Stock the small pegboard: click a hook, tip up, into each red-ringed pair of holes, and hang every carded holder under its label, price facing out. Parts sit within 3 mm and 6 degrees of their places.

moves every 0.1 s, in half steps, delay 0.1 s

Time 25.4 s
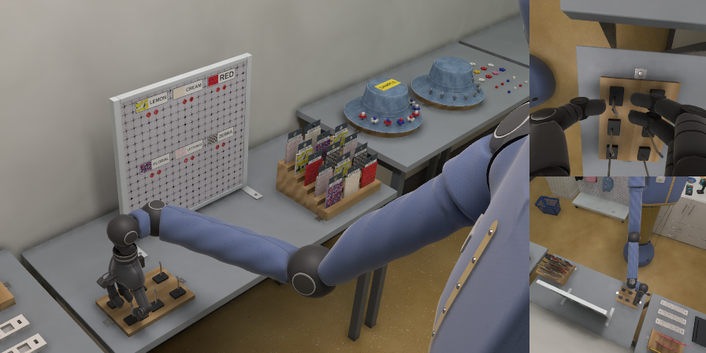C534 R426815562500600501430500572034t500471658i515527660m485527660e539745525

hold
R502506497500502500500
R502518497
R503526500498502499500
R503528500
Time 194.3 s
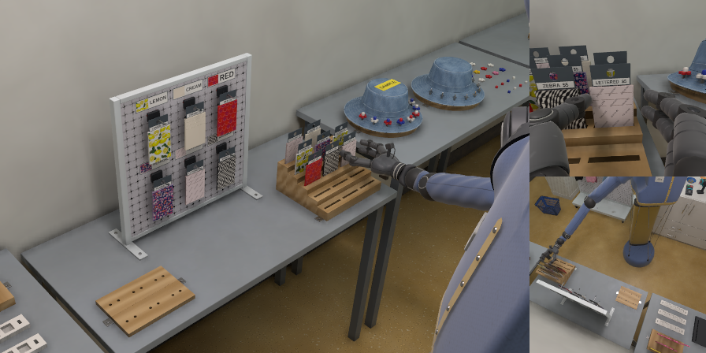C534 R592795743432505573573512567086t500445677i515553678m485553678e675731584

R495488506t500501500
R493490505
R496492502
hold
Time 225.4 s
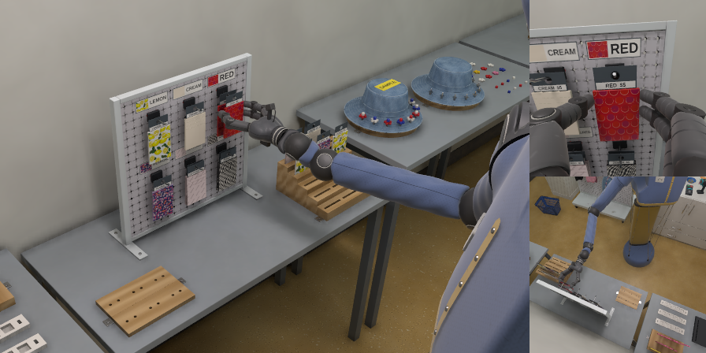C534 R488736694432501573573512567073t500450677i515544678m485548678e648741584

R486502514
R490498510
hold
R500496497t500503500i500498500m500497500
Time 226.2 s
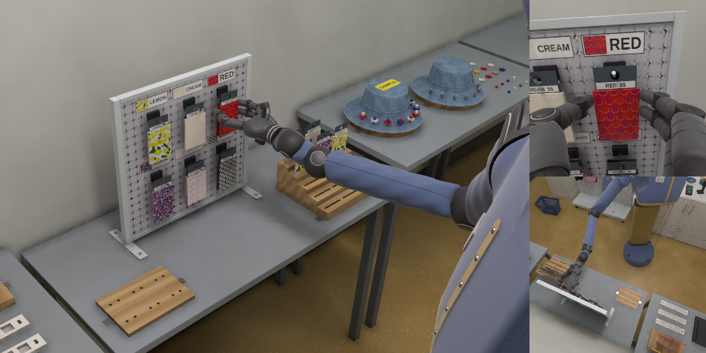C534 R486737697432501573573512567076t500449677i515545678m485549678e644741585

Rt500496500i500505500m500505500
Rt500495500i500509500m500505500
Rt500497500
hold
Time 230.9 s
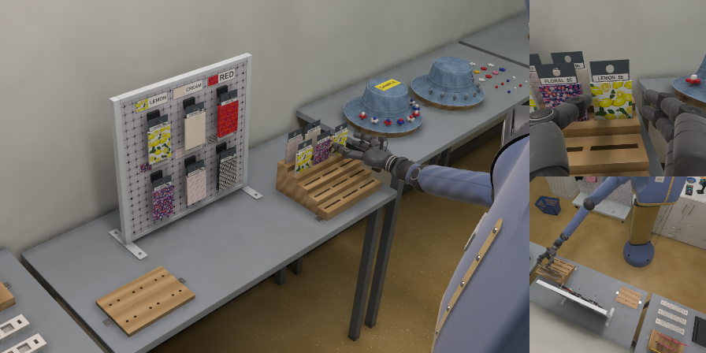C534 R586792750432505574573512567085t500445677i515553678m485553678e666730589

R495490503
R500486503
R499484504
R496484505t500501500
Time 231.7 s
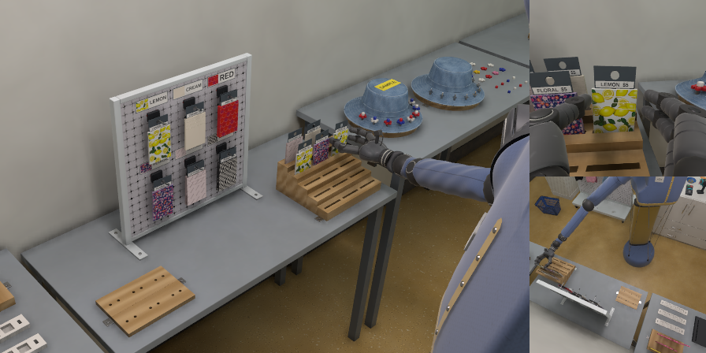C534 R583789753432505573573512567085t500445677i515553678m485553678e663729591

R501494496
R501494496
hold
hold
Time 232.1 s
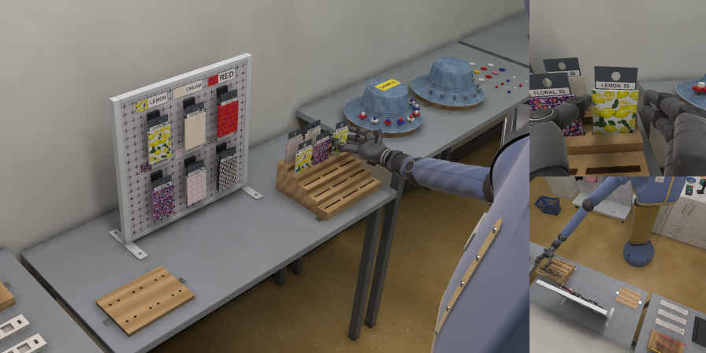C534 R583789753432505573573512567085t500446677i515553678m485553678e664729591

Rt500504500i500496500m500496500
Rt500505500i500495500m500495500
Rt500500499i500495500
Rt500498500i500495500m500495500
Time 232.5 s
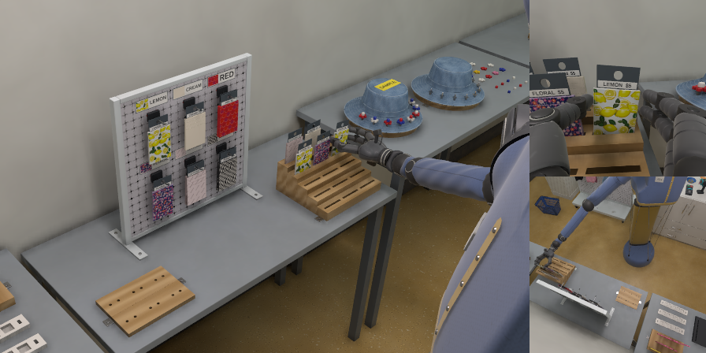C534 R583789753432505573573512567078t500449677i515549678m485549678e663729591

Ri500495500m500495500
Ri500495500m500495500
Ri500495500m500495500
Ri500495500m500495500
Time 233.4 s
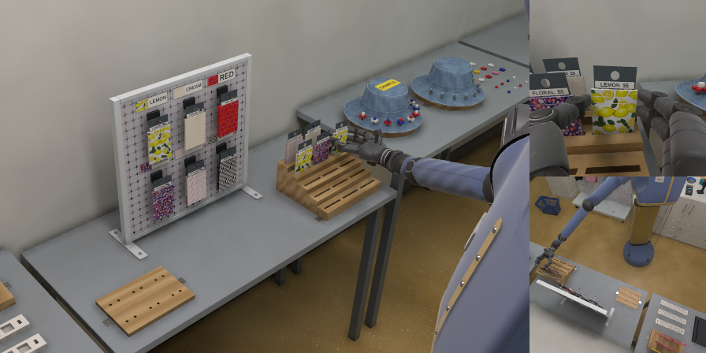C534 R583789753432505573573512567074t500445677i515541678m485542678e664729591

Ri500497499m500496499
hold
hold
hold
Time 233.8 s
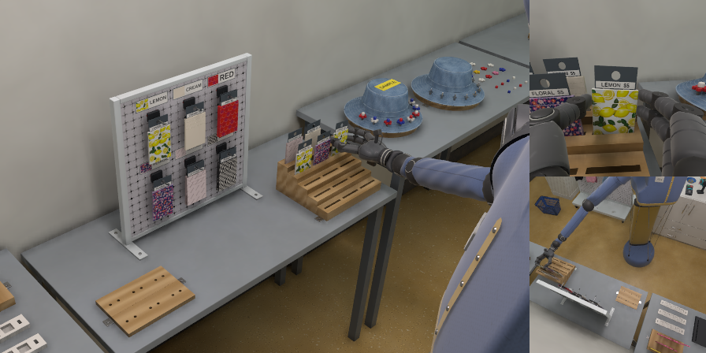C534 R583789753432505573573512567073t500447677i515542678m485542678e663729591

hold
R502492494
hold
hold
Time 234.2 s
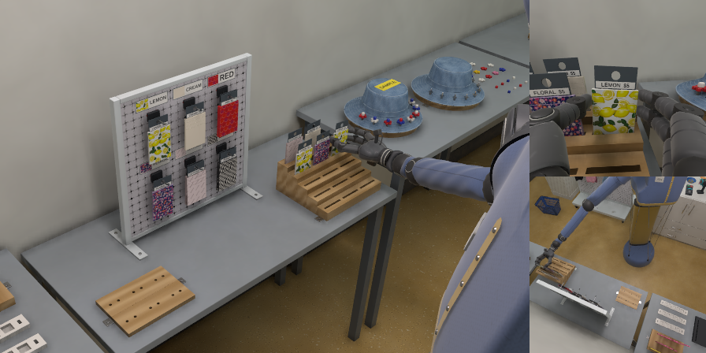C534 R583789753432505573573512567073t500447677i515542678m485542678e664729591

hold
R500482497
R501466496
R502442497
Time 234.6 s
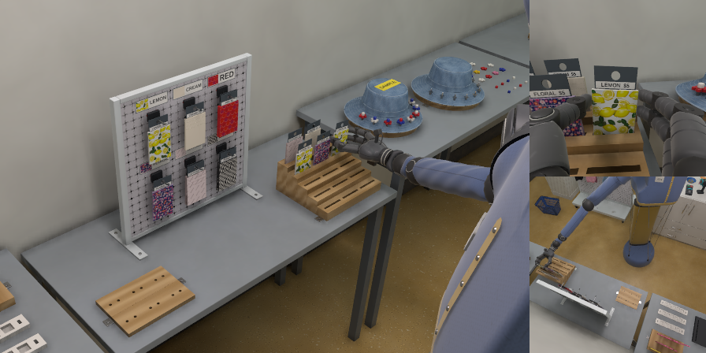C534 R583787753432505573573512567073t500447677i515542678m485542678e667728590

R501424496
R496414502e529466515
R489418507e515468520
R479430511e492488514
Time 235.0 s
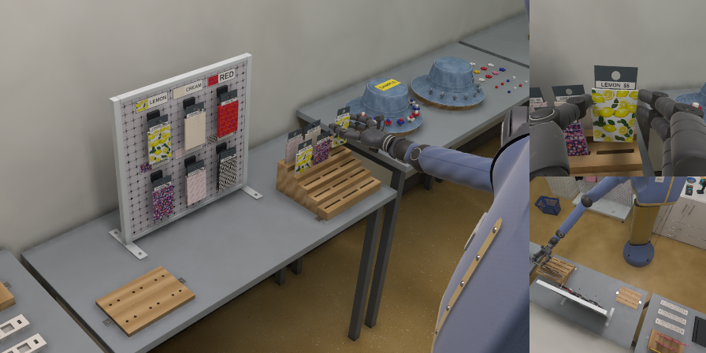C534 R582771754432505573573512567073t500447677i515542678m485542678e676721592

R468448502e482504506
R451462474
R438472446
R431478430
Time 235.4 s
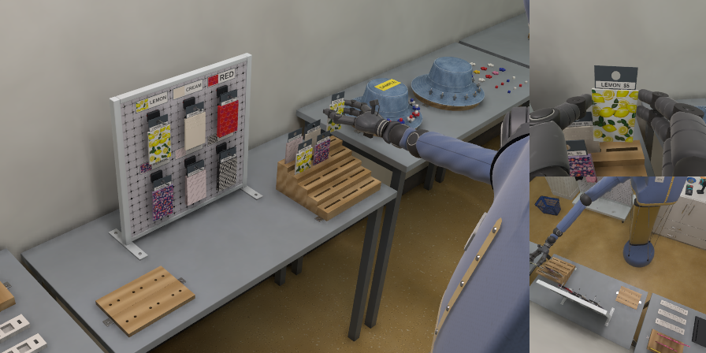C534 R573761751432505573573512567073t500447677i515542678m485542678e677724589

R427476424e500524477
R424478425e498522480
R423480426e492524484
R424482425e489526481
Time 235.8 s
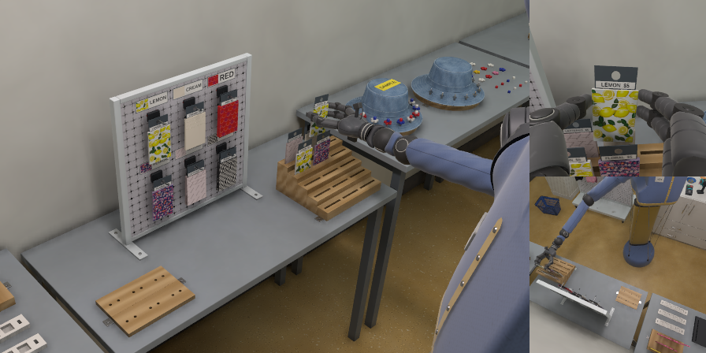C534 R557757735433505574574512567073t500447677i515542678m485542678e679729583

R424478425e485524483
R423478424e482524484
R424480425e478526485
R424478425e476526486
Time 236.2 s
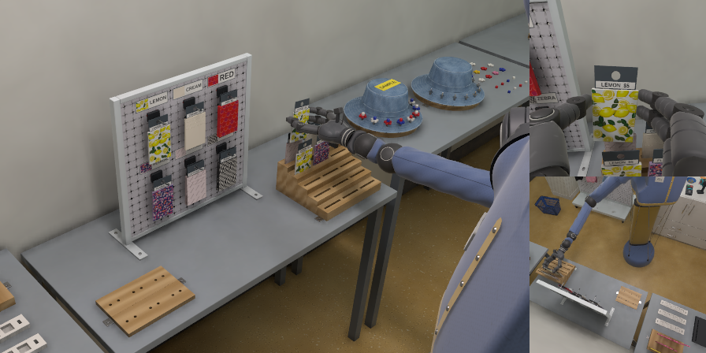C534 R539754719433505574574512567073t500447677i515542678m485542678e676735579

R426480426e473526486
R426478426e469526488
R422478425502498501500e465526490
R423480426503498500500e460528489
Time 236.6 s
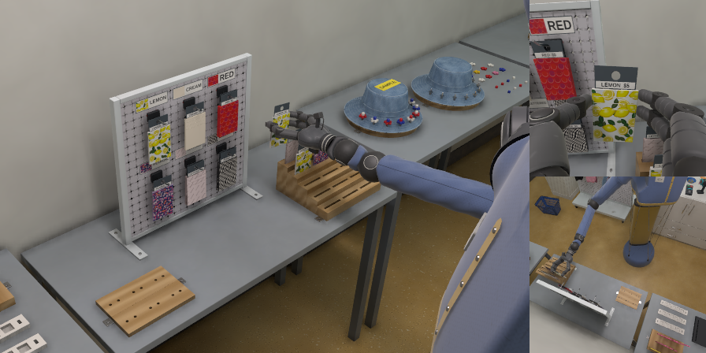C534 R522750703432505574574512567073t500447677i515542678m485542678e670741576

R423478429503498500500e456528491
R422478428503498500500e452526490
R421478429506500499500e447526489
R422478431e445526489
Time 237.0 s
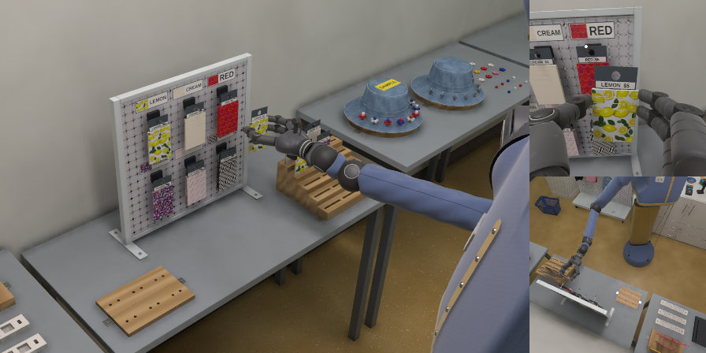C534 R505746688432504573573510567073t500447677i515542678m485542678e660747573

R420478427503498500500e442528487
R423476429504498498500e440526486
R423478429e436526485
R422478431504500501500e433524485
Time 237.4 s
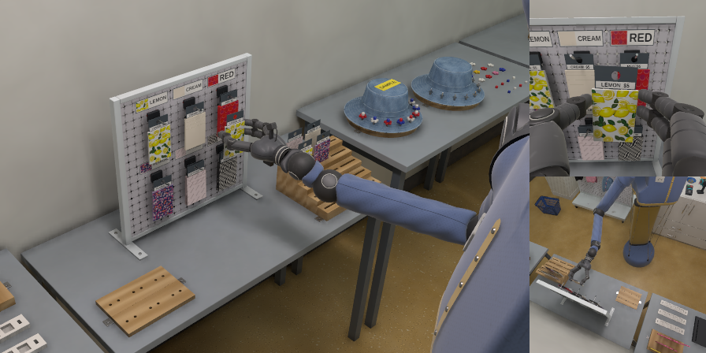C534 R487742672432503573573507568073t500447677i515542678m485542678e647753569

R419478428506500499500e430524483
R421478429e426522480
R423480429503500500500e428520478
R425478430504498498500e429518477
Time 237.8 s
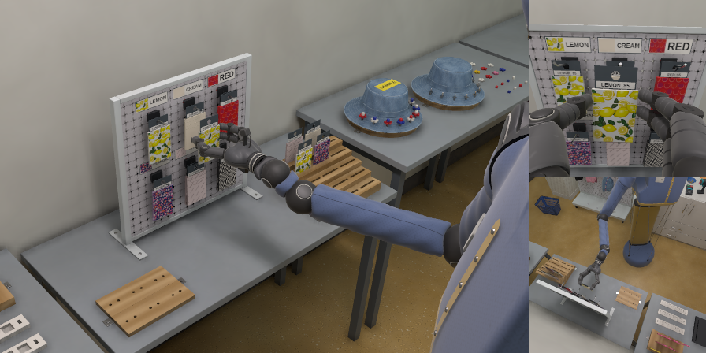C534 R469738657432501574574505568073t500447677i515542678m485542678e631758564

R431480435504498498500e433514478
R444482448503500500500e442510482
R457484458e453506486
R472490470502500501500e469504491
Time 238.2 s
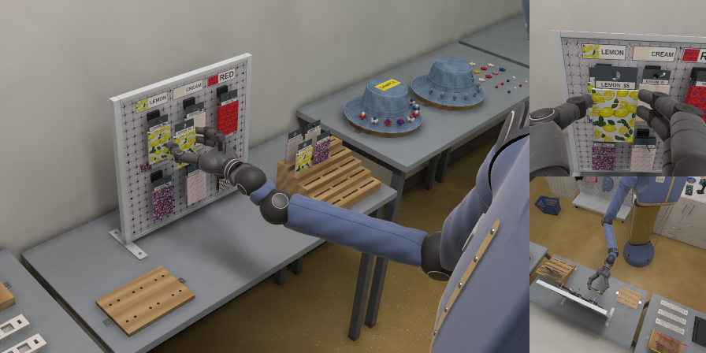C534 R456735646432500573573502568073t500447677i515542678m485542678e621761560

R484492482
hold
hold
R501496496
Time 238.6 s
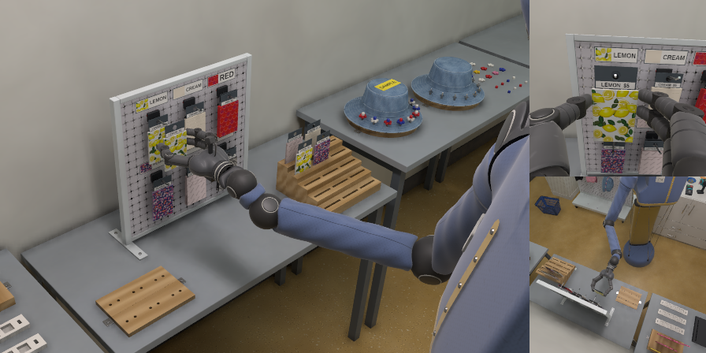C534 R452734642432500574574502568073t500447677i515542678m485542678e616762558

R501496496
hold
hold
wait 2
R503496500
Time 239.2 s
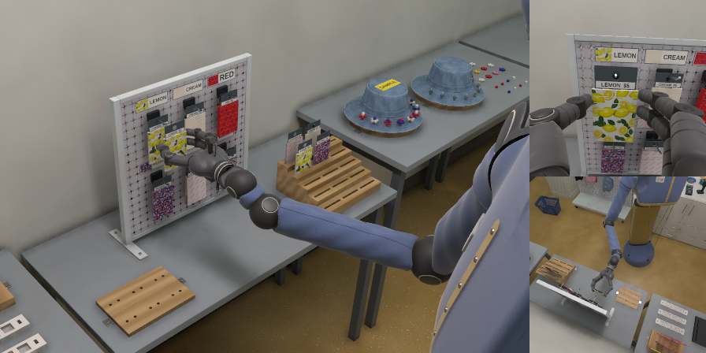C534 R452734642432500573573502568073t500447677i515542678m485542678e616762558

hold
hold
R501498496
hold
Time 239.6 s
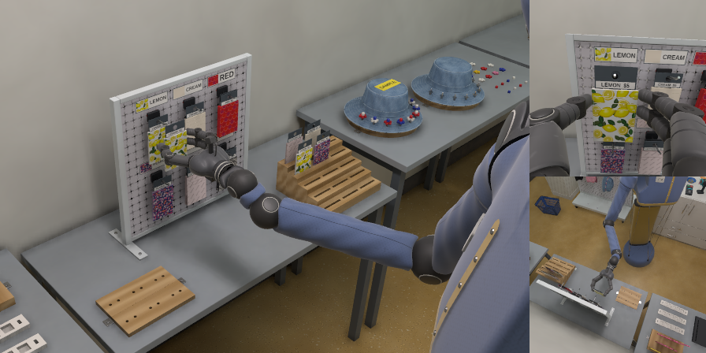C534 R452734642432500573573502568073t500447677i515542678m485542678e616762558

R500496497
R493496505501500498500
R487498513
R478498521
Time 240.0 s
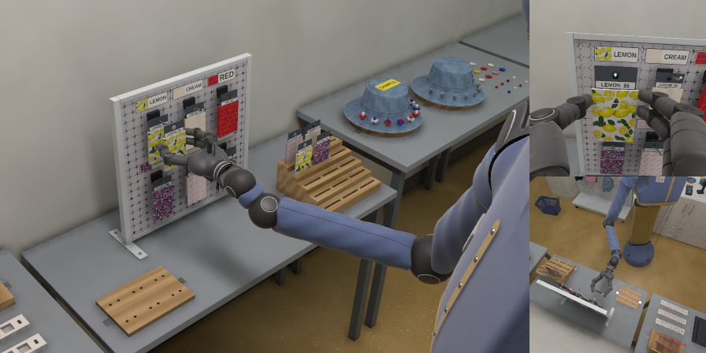C534 R450735644432500573573502568073t500447677i515542678m485542678e614761559

R473500524501500498500
R474504523
R478506521e474488513
R480504522e476488514
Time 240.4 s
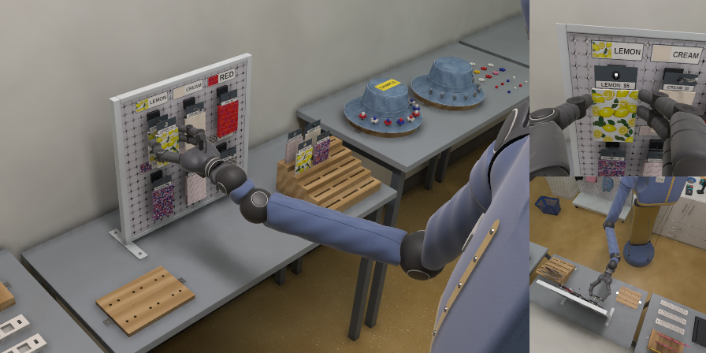C534 R444736650432500574574501568073t500447677i515542678m485542678e608759561

R480502522e473488512
R483502515e478492508
R488500508e484494508
R495496503
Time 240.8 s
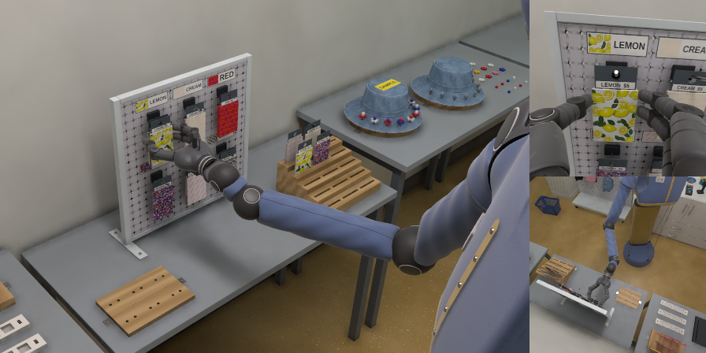C534 R440737654432500574574501568073t500447677i515542678m485542678e605758562

Rt500503500i500498500m500497500
R502496497t500501500i500499500m500499500
Rt500499500i500501500m500501500
Rt500498500i500502500m500502500
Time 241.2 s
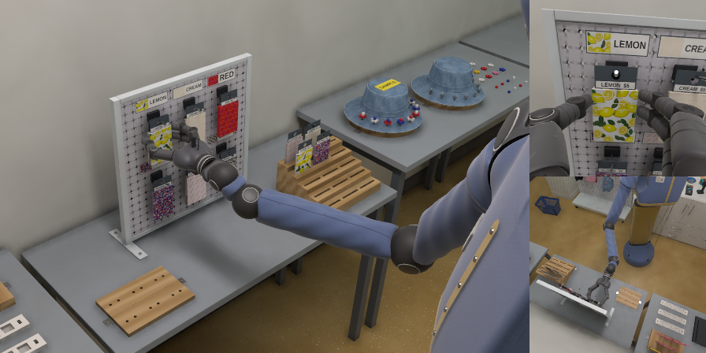C534 R440738654432500573573501568074t500446677i515542678m485543678e604758562

Rt500497500i500504500m500504500
Rt500496500i500505500m500505500
Rt500495500i500511500m500511500
Rt500498500m500509500
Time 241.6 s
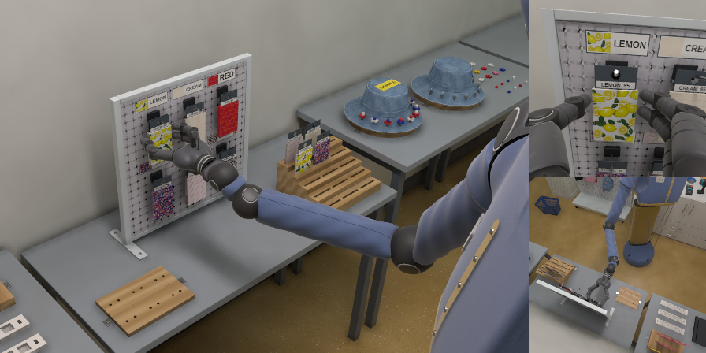C534 R440738654432500573573501568081t500443677i515546678m485547678e604758562

Rt500501500
hold
Rt500502500
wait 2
R510494487
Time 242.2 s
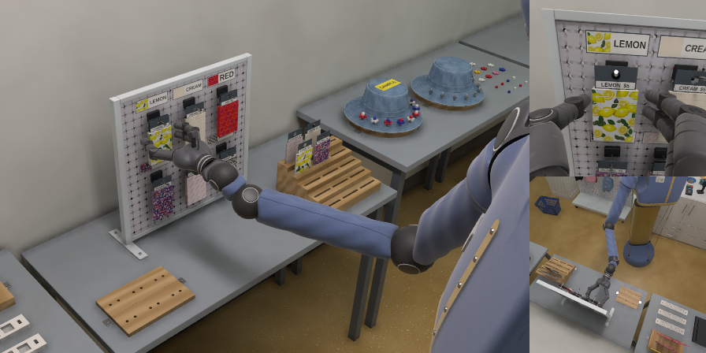C534 R440738654432500573573501568089t500443677i515554678m485554678e604758562

R523494475
R539492457
R554492448e552514485
R571502465e567510492
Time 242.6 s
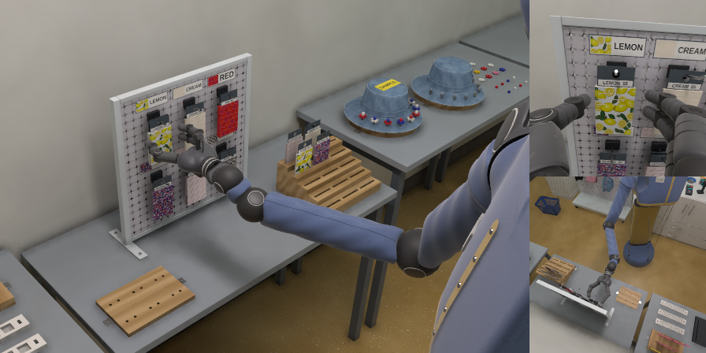C534 R446737648432500573573501568089t500443677i515554678m485554678e613760560

R581512491499500502500t500502500i500499500m500499500e580504499
R588524518498500503500t500503500i500497500m500498500e585498509
R590530541498500503500t500502500i500499500m500499500e586490517
R590530551497500500500t500502500i500497500m500498500e583484517
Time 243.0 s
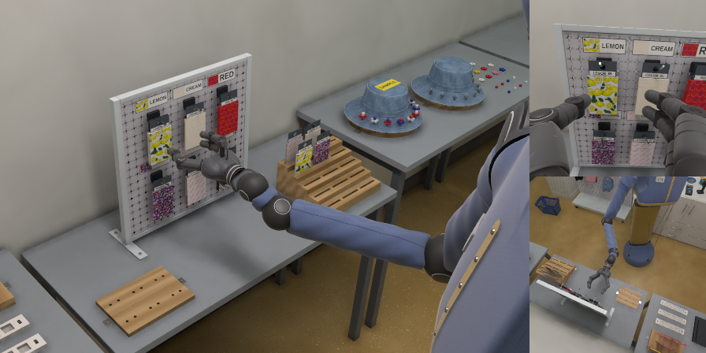C534 R464741648432501573573503568086t500445677i515553678m485553678e632760561

R590528554497500500500t500501500i500500501m500499500e582480516
R590530551496502502500i500500501e577480515
R588532550i500501500e576478514
R590532551499500502500e574476513
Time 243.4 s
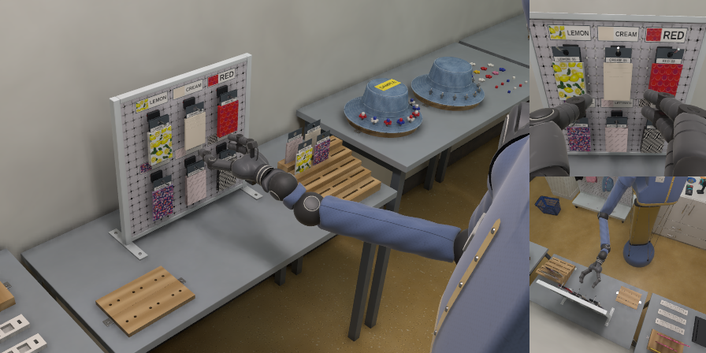C534 R484749660432502574574505568084t500446677i515553679m485553678e650756564

R591530552496500502500e571474510
R590530551e568474508
R588530550497500500500e562474508
R590532551496500502500e559474506
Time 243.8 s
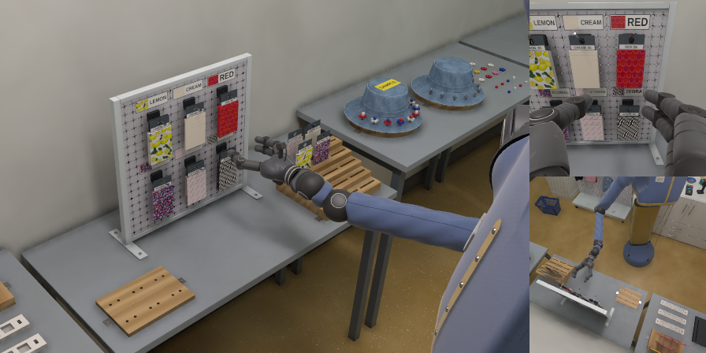C534 R504756672432503573573508568084t500446677i515553678m485553678e666750566

R588530550e553474504
R590532551497502500500e549476506
R589532552497502500500e545476505
R587530554e539476505
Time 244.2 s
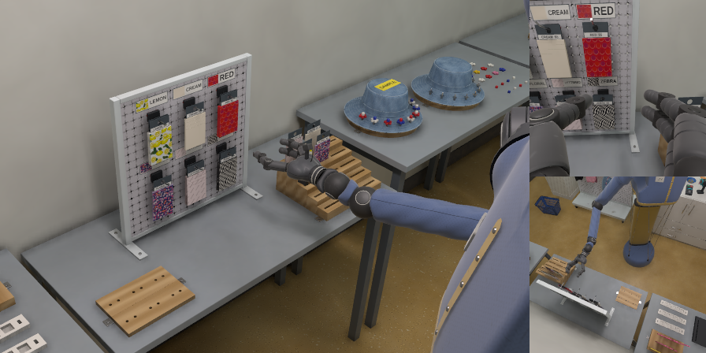C534 R523764684432505573573510567084t500446677i515553678m485553678e678744567

R585532554499500502500e531478506
R582538560e522482507
R580538563499502502500e513484513
R574538564
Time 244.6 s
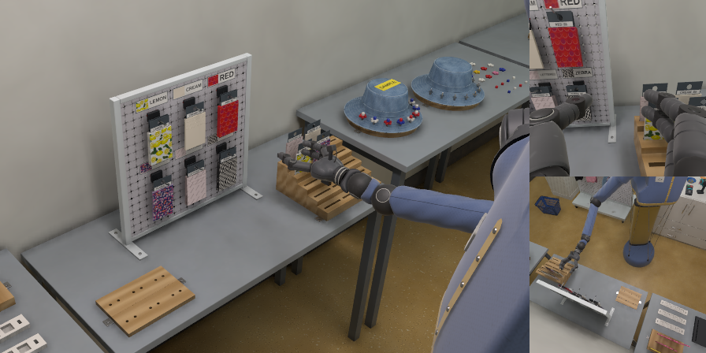C534 R541773698432504573573512567084t500446677i515553678m485553678e684740568

R573538566
R573538566
R573540563e488488521
R571538561
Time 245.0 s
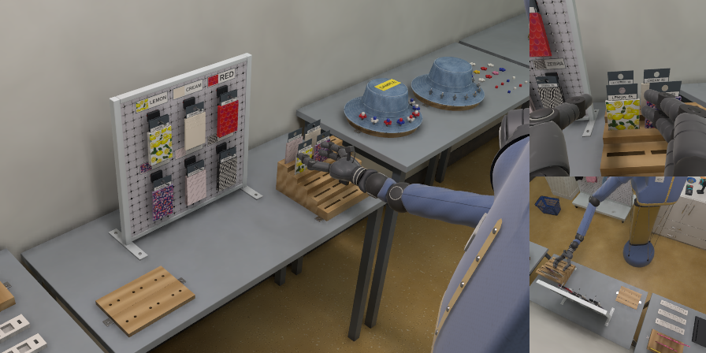C534 R558782713432504573573512567084t500446677i515553678m485553678e683737571

R565532559
R554526548
R543520536
R530512524
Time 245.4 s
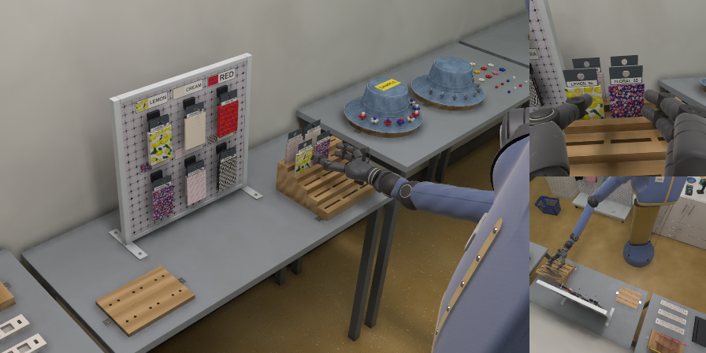C534 R571790726432504573573512567084t500446677i515553678m485553678e680736575

R518504512
R509500505
hold
hold
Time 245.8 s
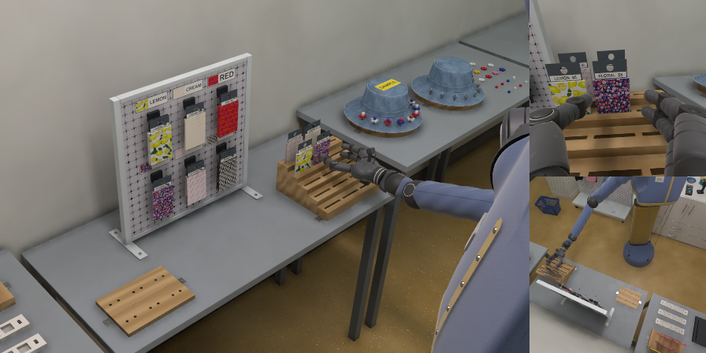C534 R574792729432504573573512567084t500446677i515553678m485553678e679736576

hold
hold
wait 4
R493494502
R484494510
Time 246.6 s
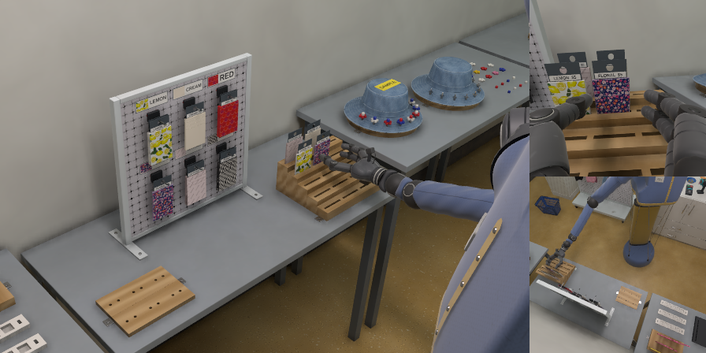C534 R573792729432505573573512567084t500446677i515553678m485553678e678736576

R478494518498500499500e465494528
R474492523
R481492518
R490494510
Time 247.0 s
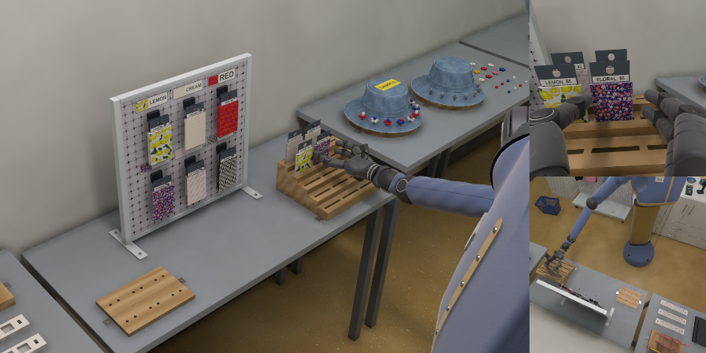C534 R568792734432505573573512567084t500446677i515553678m485553678e672735580

R496490505
R498486503
R496484505
R496484505
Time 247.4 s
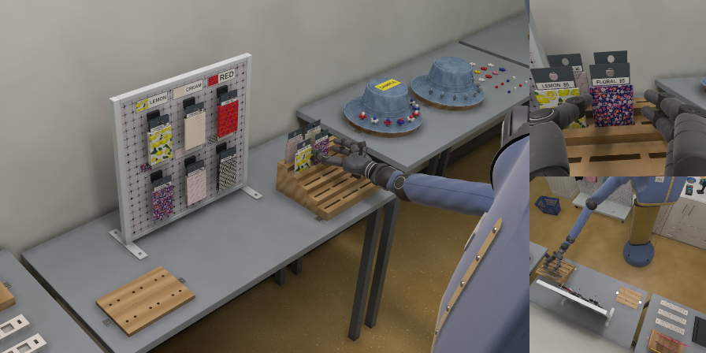C534 R567790735432506573573512567085t500445677i515553678m485553678e672735581

R495486506
R492490507t500501500
R495492503
R500494500501500498500
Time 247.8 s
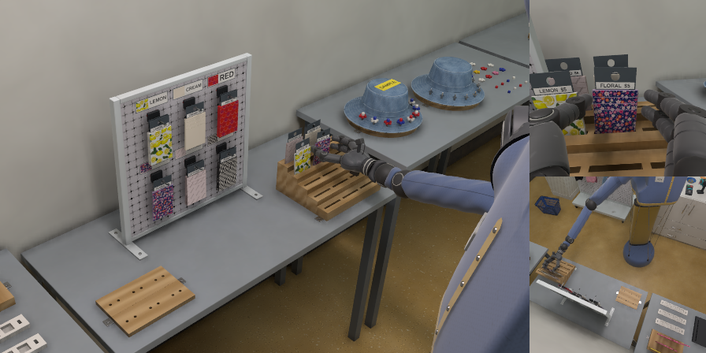C534 R566789737432506573573512567084t500446677i515553678m485553678e670734582

hold
hold
R501496496
hold
Rt500504500i500496500m500496500
